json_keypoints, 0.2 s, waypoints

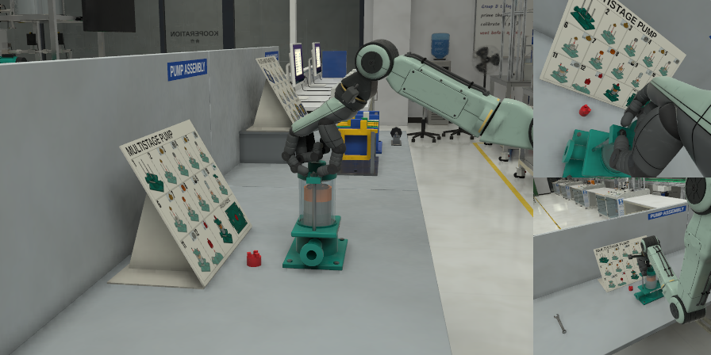R 583 -101 181, 0 -1 -100, 94 -35 0, 7, tips 21 37 129, 24 75 131, 8 52 81, -13 49 71. Base. Camera 437 1217 448, 18 -96 -20, -98 -18 -1
{"arm": {"points": [583.7, -99.6, 300.9, 570.6, -95.8, 180.9, 595.9, -105.2, 180.9], "thumb": [20.8, 37.5, 128.7], "index": [24.1, 74.7, 130.8], "middle": [8.4, 52.5, 81.5], "ring": [-13.4, 49.2, 71.2]}, "base": [0.0, 0.0, 0.000]}

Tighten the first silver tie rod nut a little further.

{"arm": {"points": [582.6, -99.7, 301.0, 569.5, -97.5, 180.9, 595.8, -103.1, 181.0], "thumb": [21.1, 37.5, 128.8], "index": [24.1, 75.0, 131.0], "middle": [7.9, 52.0, 88.3], "ring": [-13.5, 47.9, 78.8]}, "base": [0.2, 0.0, 0.000]}
